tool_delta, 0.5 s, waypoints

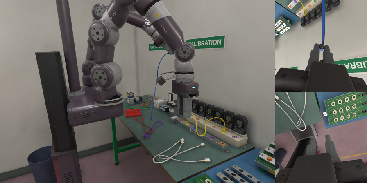R 163 236 556, 1 100 0, 32 -1 -95, 23. L 208 16 1016, 66 75 -5, 32 -22 92, 13. Base. Camera 533, -1 25 97, 100 5 0

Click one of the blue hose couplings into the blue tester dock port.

R500500500500500500500 L450448589499507565487
